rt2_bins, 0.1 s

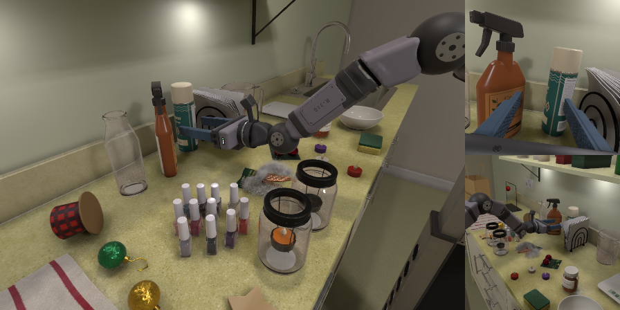R 202 -754 118, -1 -99 -11, -100 1 -1, 79. Camera 682 -297 388, -72 -49 -49, -56 83 -1

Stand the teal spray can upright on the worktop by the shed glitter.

0 128 128 125 128 128 128 97
